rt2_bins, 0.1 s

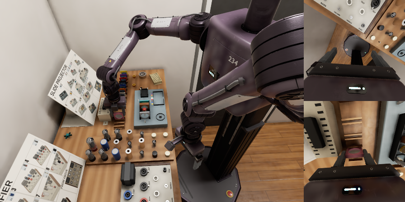R 484 -332 61, 0 0 -100, -93 36 0, 53. L 305 97 197, 0 0 -100, 8 -100 0, 110. Base. Camera 540 369 864, -24 -64 -73, -92 40 -4

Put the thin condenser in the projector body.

0 128 128 143 128 128 128 158 128 128 128 128 128 128 0 128 128 128
